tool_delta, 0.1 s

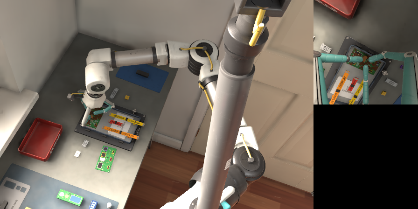R -121 1246 752, -12 99 10, 32 -5 95, 18, tips 0 -16 167, 13 8 167, -14 8 167. Camera 2037, 10 83 55, 99 -11 0

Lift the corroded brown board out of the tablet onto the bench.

R499498511500500500502t500499501i501500501m500501501
